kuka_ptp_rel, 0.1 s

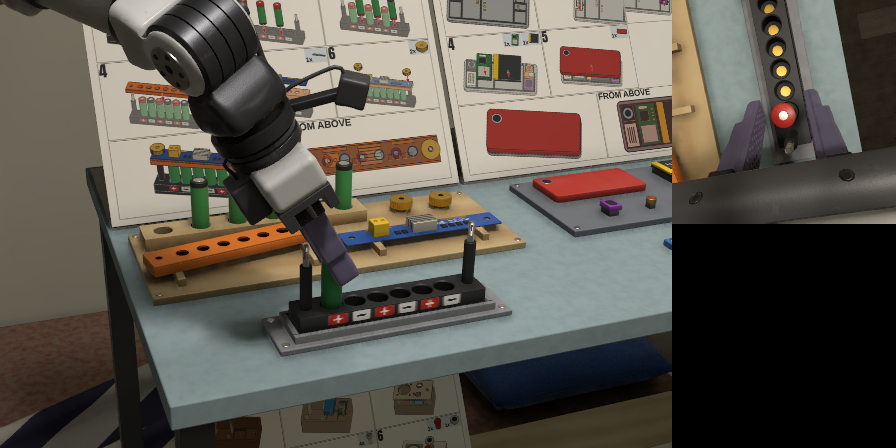R joints -60 99 90 133 109 70 -67, 693 -67 72, 47 -11 -88, -20 -98 1, 34. Torso joints 616. Base. Camera 297 -695 438, 49 77 -41, 85 -53 1

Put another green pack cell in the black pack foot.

PTP_REL {A1 -0.06, A2 0.23, A3 -0.49, A4 -0.05, A5 -0.56, A6 0.15, A7 0.17}
